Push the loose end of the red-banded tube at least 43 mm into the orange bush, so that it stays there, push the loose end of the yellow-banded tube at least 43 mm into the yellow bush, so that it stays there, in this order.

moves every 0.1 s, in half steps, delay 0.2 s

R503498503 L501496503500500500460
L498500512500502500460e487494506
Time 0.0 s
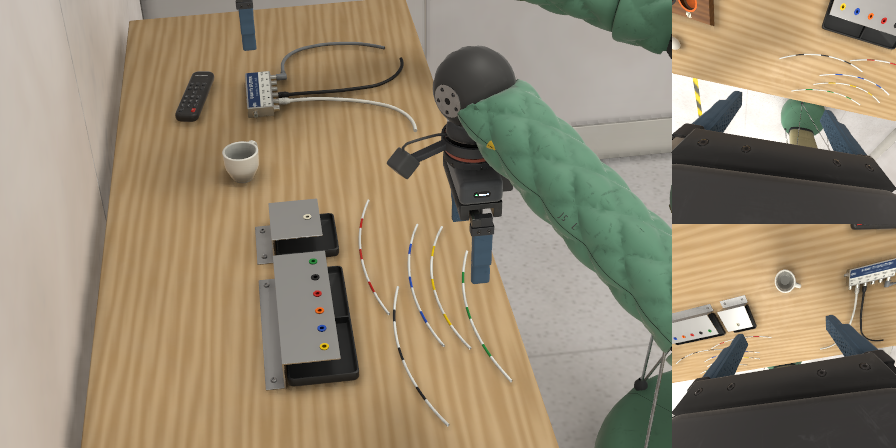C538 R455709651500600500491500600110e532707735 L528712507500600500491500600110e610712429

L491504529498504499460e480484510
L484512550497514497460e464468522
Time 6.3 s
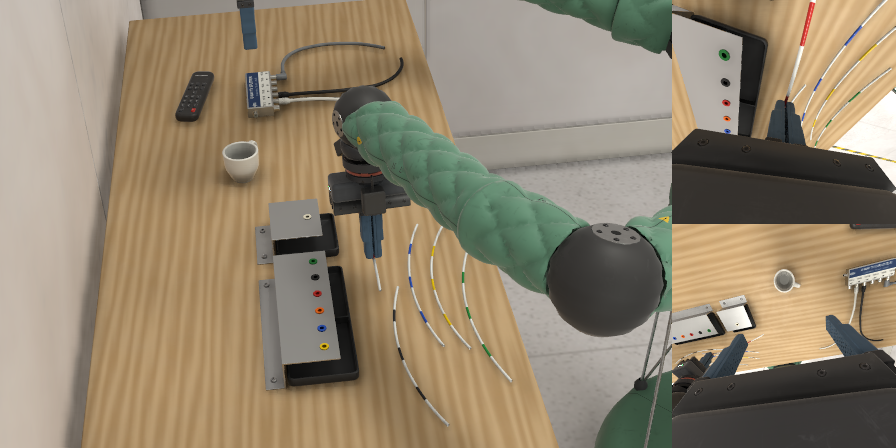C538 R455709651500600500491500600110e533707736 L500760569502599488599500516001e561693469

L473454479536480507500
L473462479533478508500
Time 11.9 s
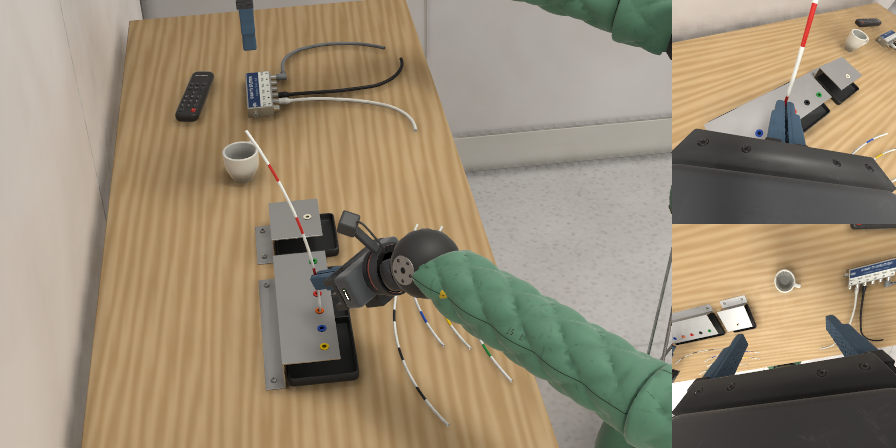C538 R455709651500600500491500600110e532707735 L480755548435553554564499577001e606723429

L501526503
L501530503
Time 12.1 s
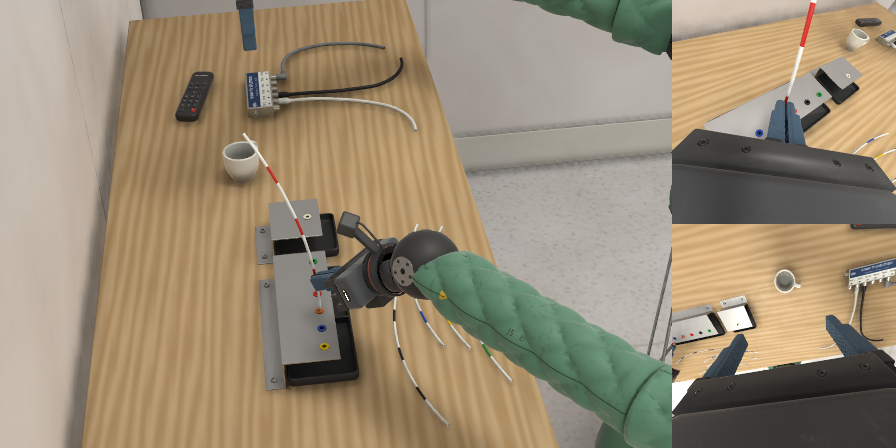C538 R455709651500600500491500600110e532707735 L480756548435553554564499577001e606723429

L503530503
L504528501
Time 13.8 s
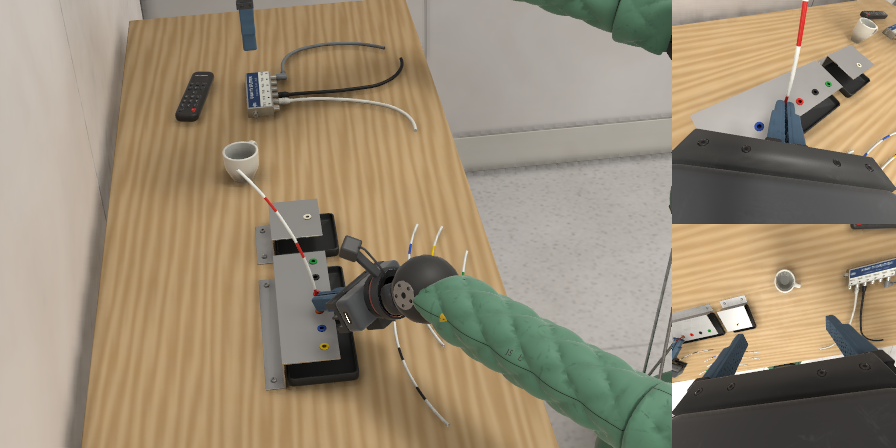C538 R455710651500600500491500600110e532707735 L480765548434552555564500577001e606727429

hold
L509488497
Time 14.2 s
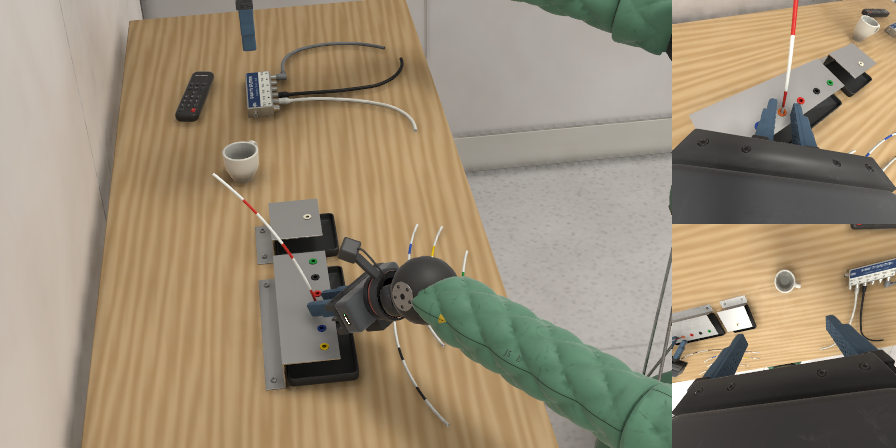C538 R455710651500600500491500600110e532707735 L480766548435553554564500577020e605727429

L543470476485506489500
L545470479476510484500e507468498
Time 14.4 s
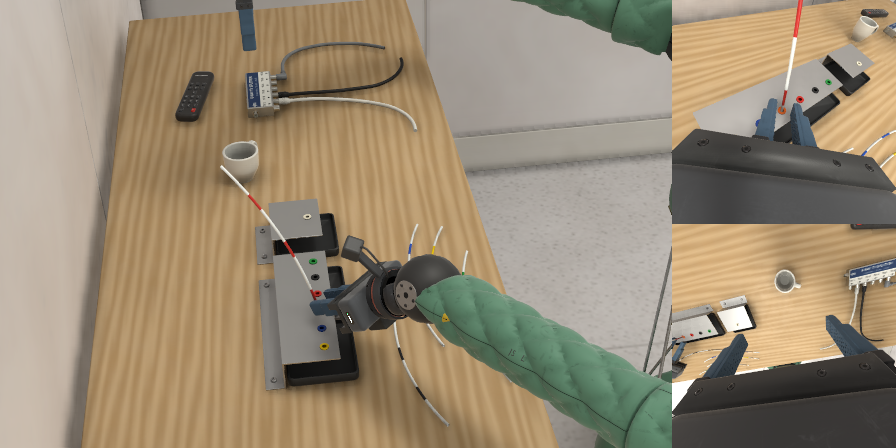C538 R455710651500600500491500600110e532707735 L481764547435553554564500577020e608727429

L541476484471512480500e492462506
L537482491469512480524
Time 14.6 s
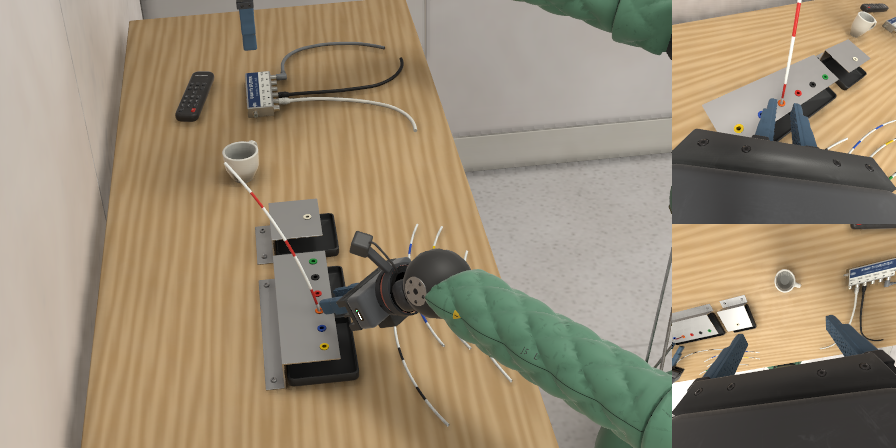C538 R455709651500600500491500600110e533707735 L485761544437557553565501576020e611725427

L537486495469512480500
L540484498467512479500
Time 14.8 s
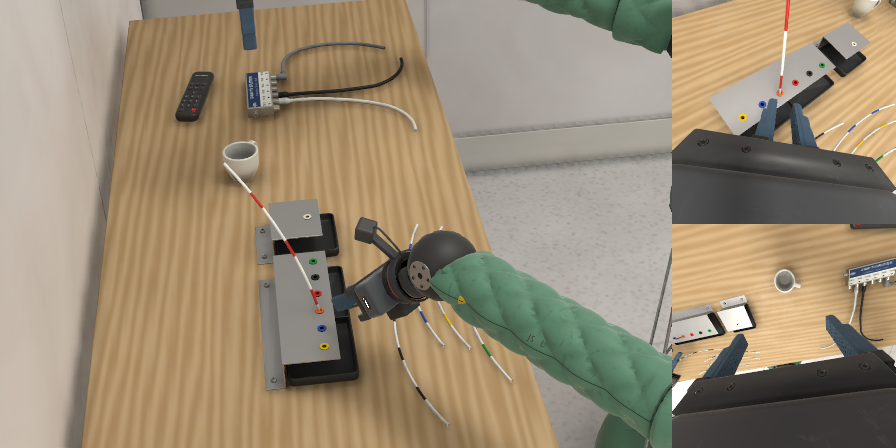C538 R455709651500600500491500600110e533707735 L490759542443566549568504573020e612721427

L542484499467512479500
R503496503 L543486503467514479500
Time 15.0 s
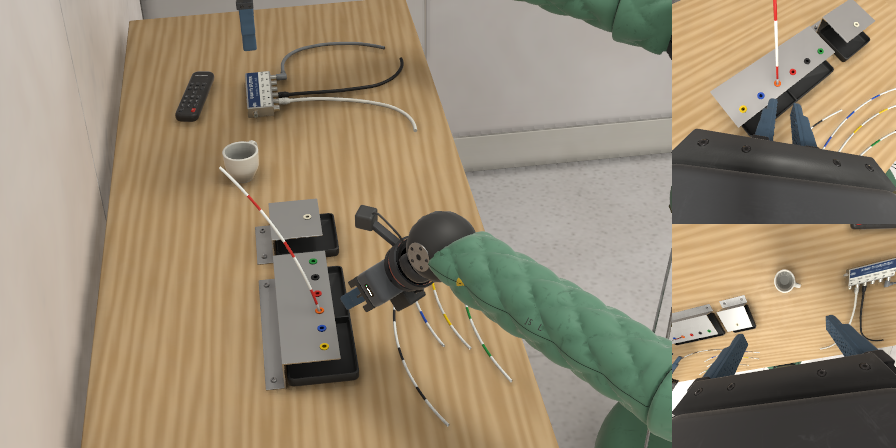C538 R455710651500600500491500600110e532707735 L493758541450575544572507569022e610718428

L542490507469512480500
L543490510467512477500e450460530
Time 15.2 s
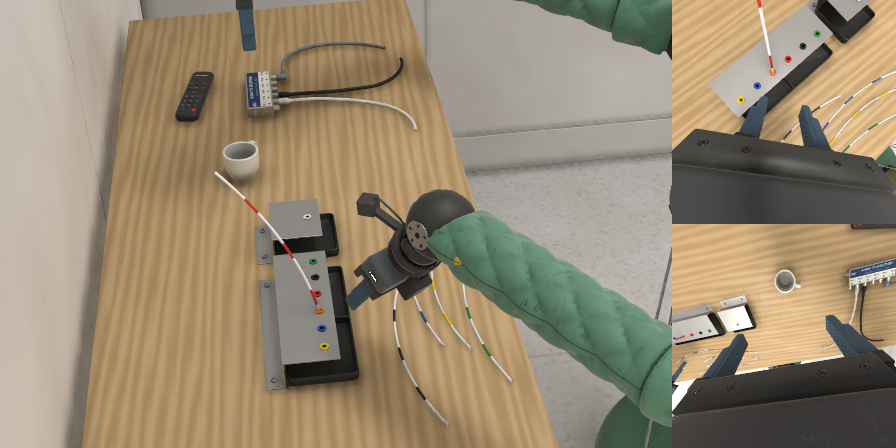C538 R455710650500600500491500600110e532707735 L498756541458583536575509565044e608714429

L544492512467512477500e450456532
L545492517467512479500
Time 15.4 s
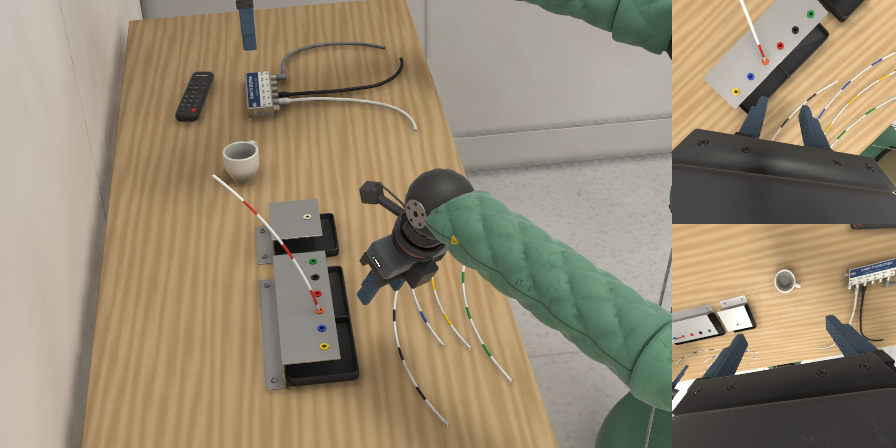C538 R455709651500600500491500600110e532707735 L502756541466589529579511561044e605711431

L545498517469512480500
L545500518469512480500
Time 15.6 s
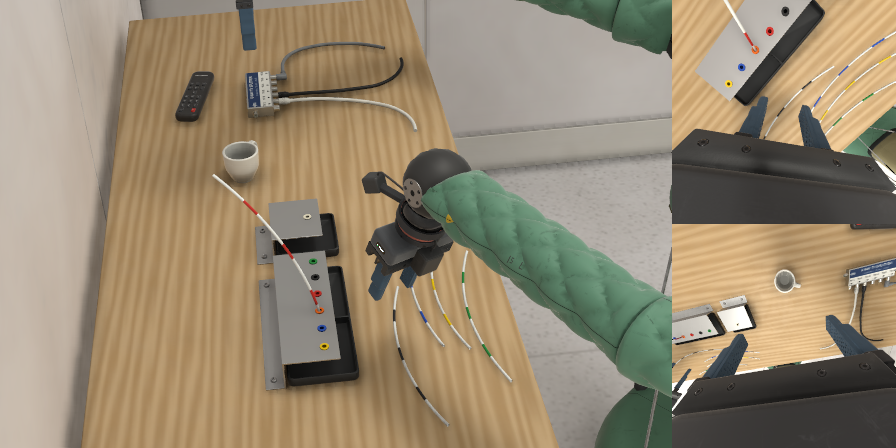C538 R455709651500600500491500600110e532707735 L506755542474595520582511556044e601706434

L543502518469512480500
L542506520467512479500
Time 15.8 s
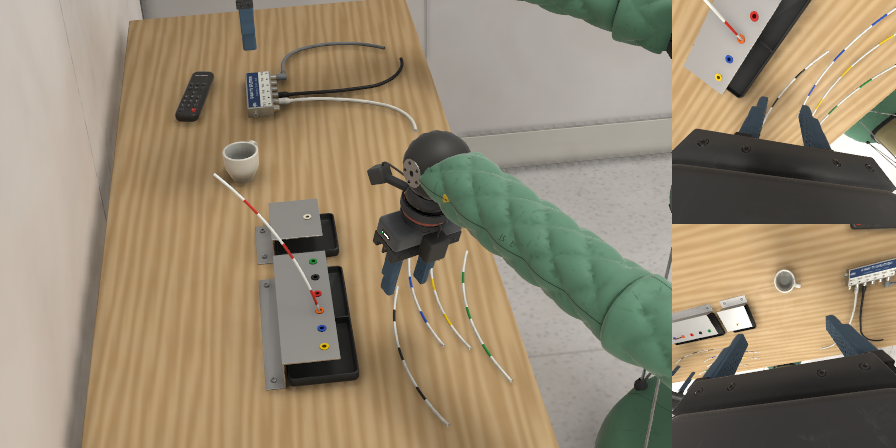C538 R455709651500600500491500600110e532707735 L511755544482598510585511551044e596703437

L542510520467512479500
L538514520469512480500e436474555
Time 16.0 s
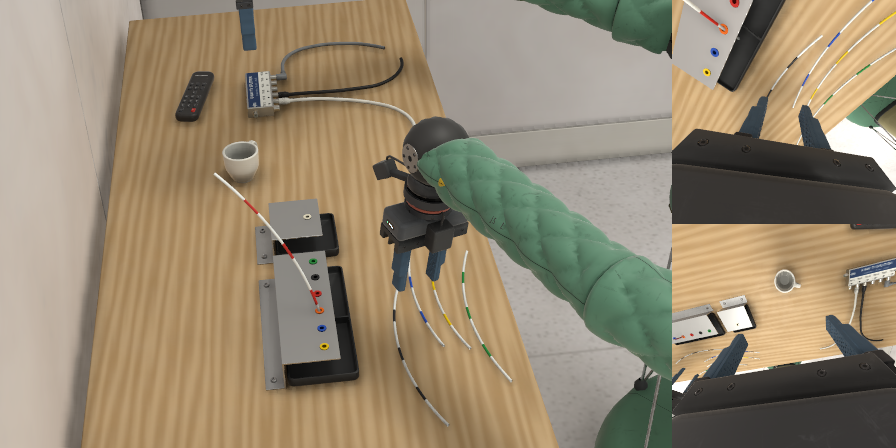C538 R455709651500600500491500600110e532707735 L515755545489599500588510546044e592700441

L534520517469512480500e438474556
L531524514469512480500
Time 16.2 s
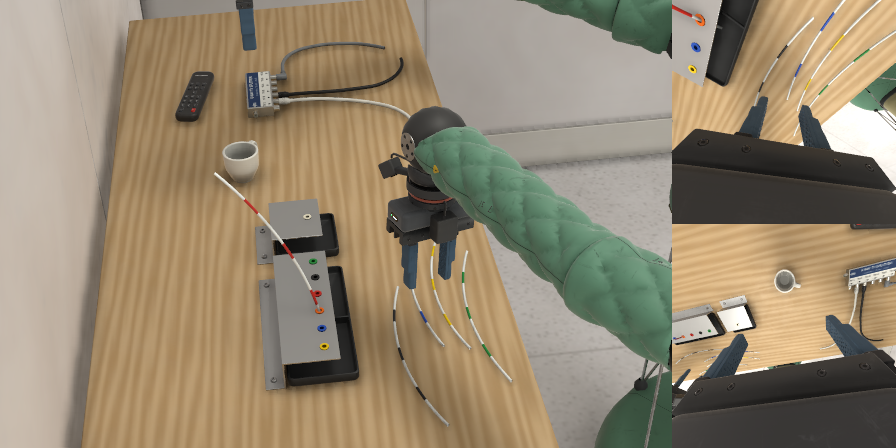C538 R455709651500600500491500600110e532707735 L519757547496599488591508541044e586697445

L526530510469512480500
L518532508476510484500
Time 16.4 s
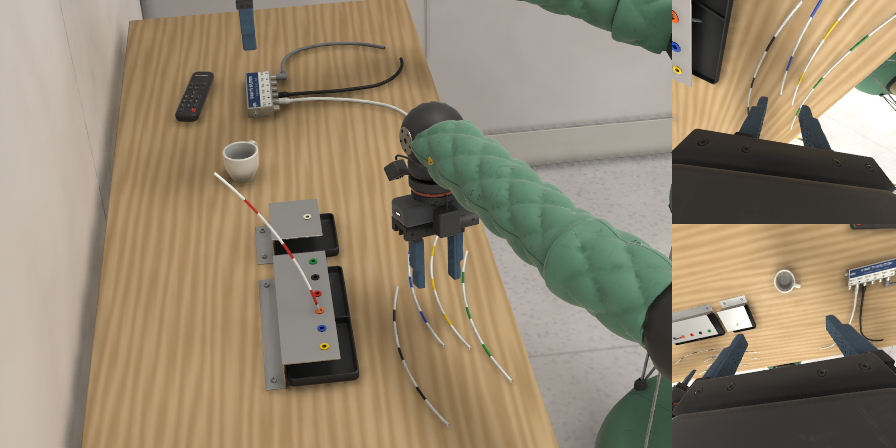C538 R455709651500600500491500600110e532707735 L523759549502597478593506536044e581693450

L511534504485506489500
L506524500493502496500
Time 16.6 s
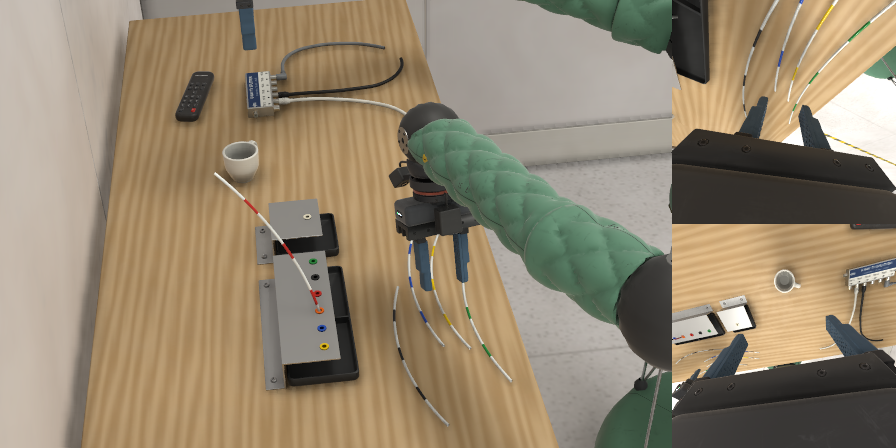C538 R455709651500600500491500600110e532707735 L525762550508594467595503532044e575692456

L504510499496502499500
hold
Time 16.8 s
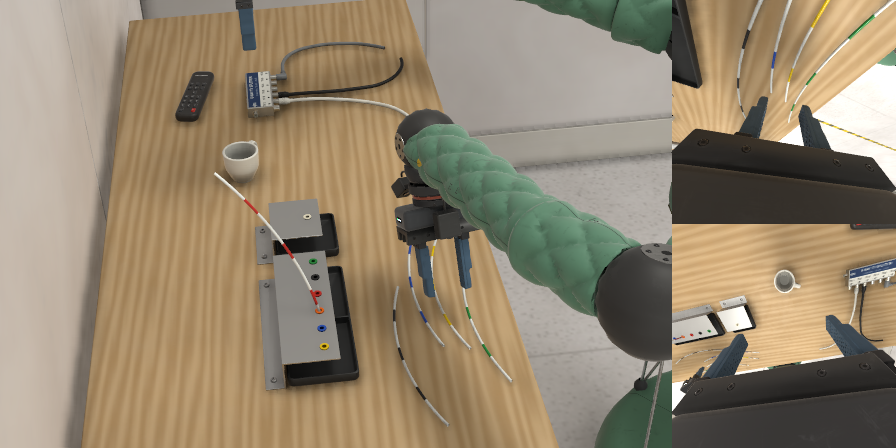C538 R455710651500600500491500600110e532707735 L526766551511591461596501529044e571692459

L502498501500500500500
hold
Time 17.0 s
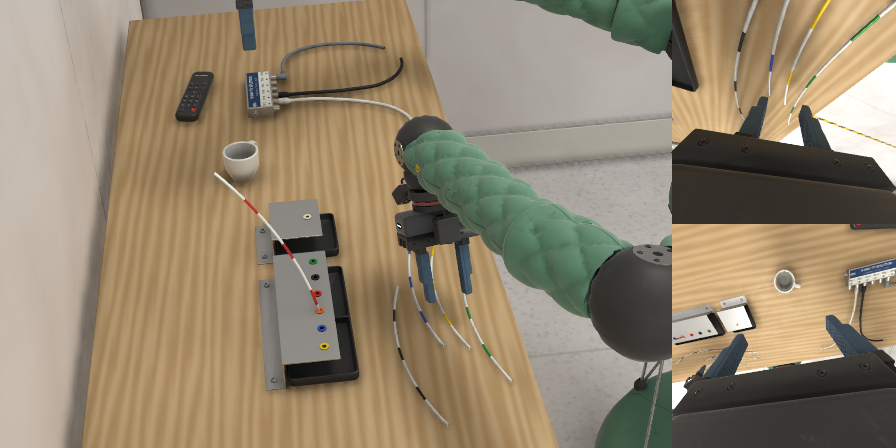C538 R455710651500600500491500600110e533707735 L527768550512591460596500529044e570693460

hold
hold
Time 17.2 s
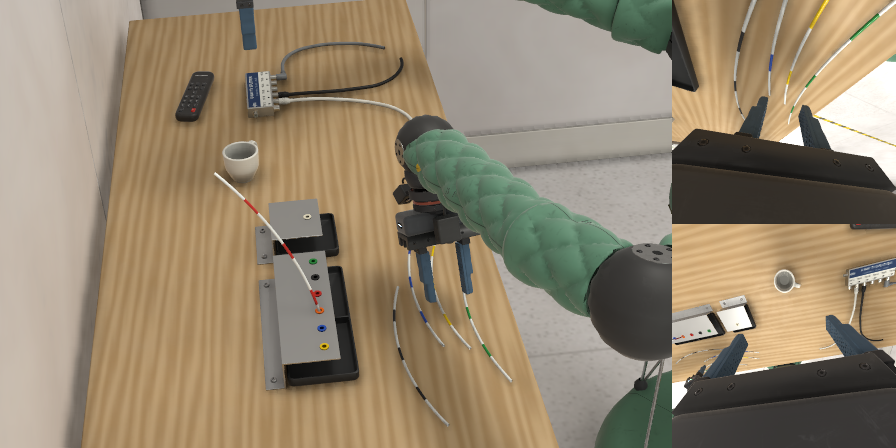C538 R455709651500600500491500600110e533707735 L527768551512591459596500529044e570693460

L503498497
hold
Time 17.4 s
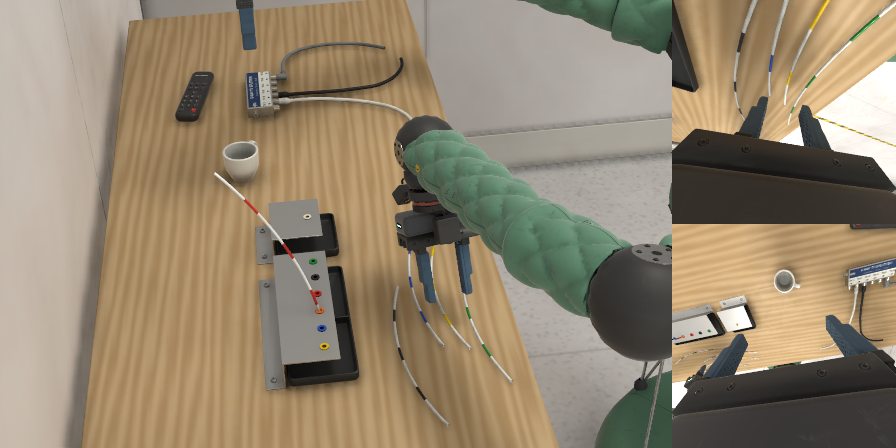C538 R455709651500600500491500600110e533707735 L526768551512591459596500529044e570693460

hold
hold
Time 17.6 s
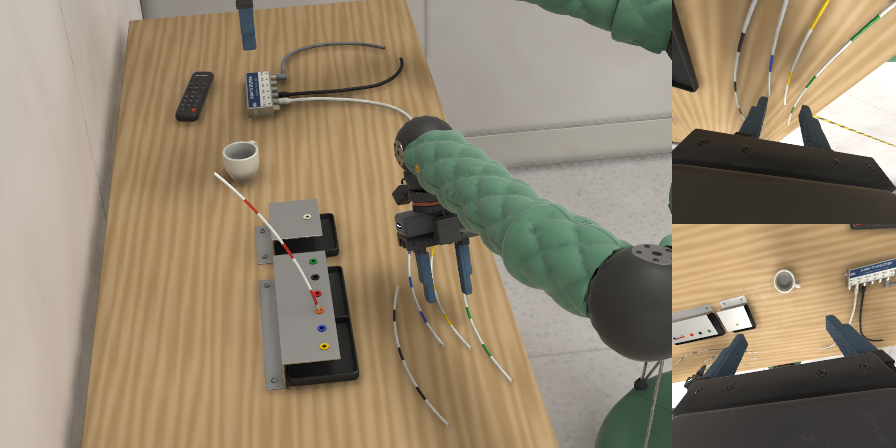C538 R455710651500600500491500600110e533707735 L527768550512591460596500529044e570693460

L501510503500502500473
L501526503
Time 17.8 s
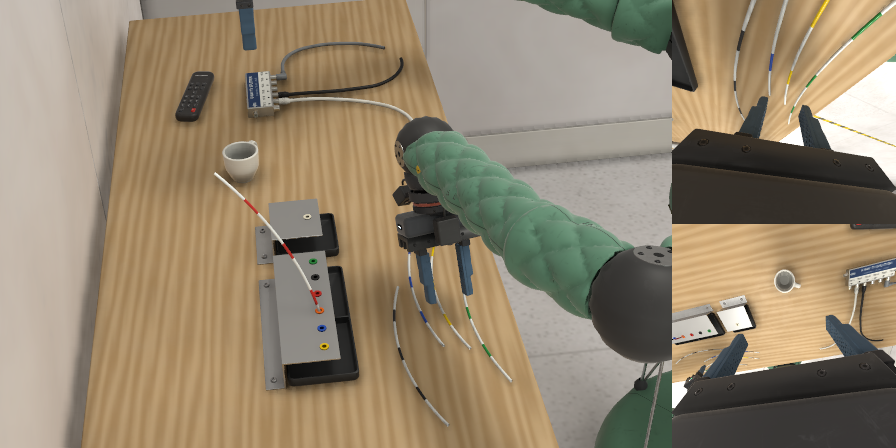C538 R455709651500600500491500600110e532707735 L527768550512591460596500529044e571693459

L503540503500502500500e482522511
L503546503500504500500e482522509
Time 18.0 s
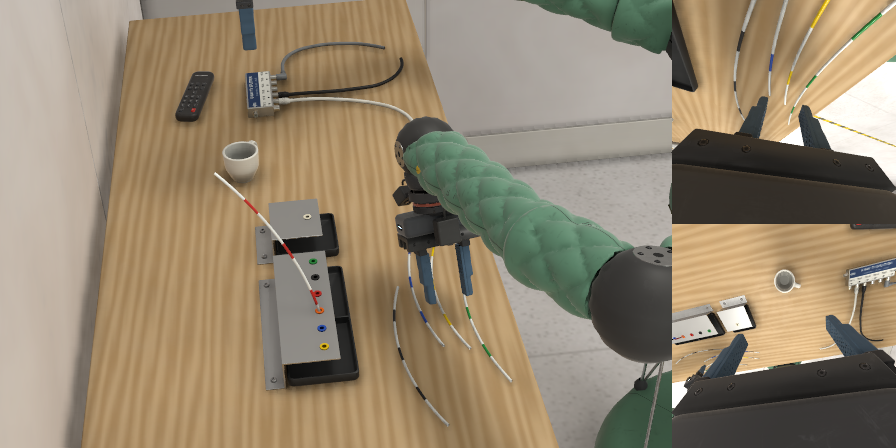C538 R455709651500600500491500600110e532707735 L527769550512591459596500528044e570694459

L502538501
L502526501
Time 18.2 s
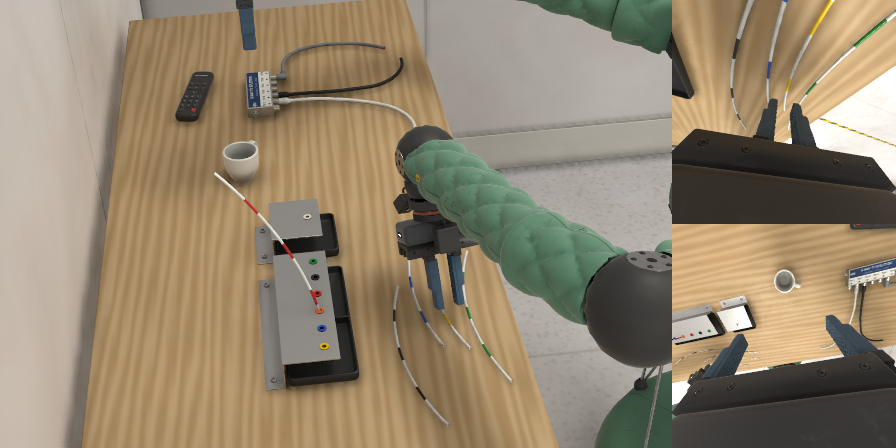C538 R455709651500600500491500600110e532707735 L527773551512591459596500528017e569695460

L502514501
L502508501
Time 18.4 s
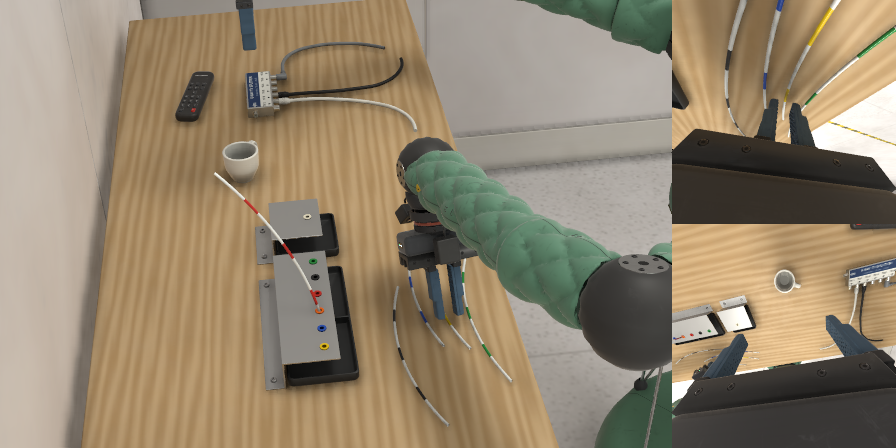C538 R455710651500600500491500600110e532707735 L527778551511591459597500526017e568697460

hold
hold
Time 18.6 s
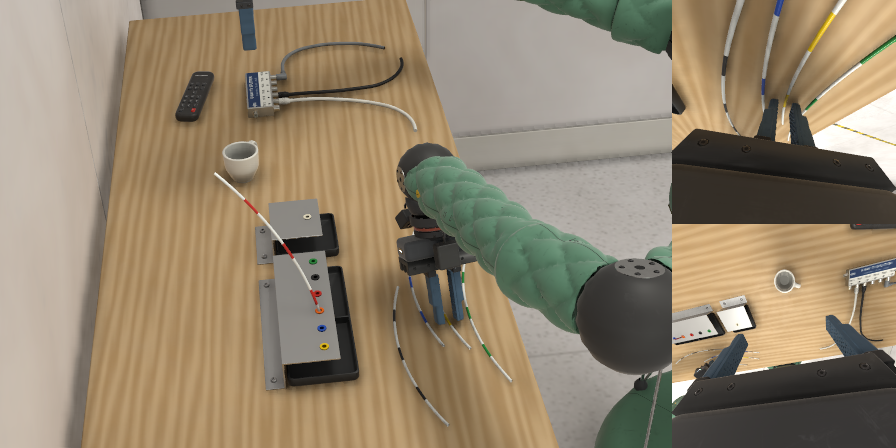C538 R455709651500600500491500600110e532707735 L527779551511591459597500526017e568698460

L502498501500500500483
hold
hold
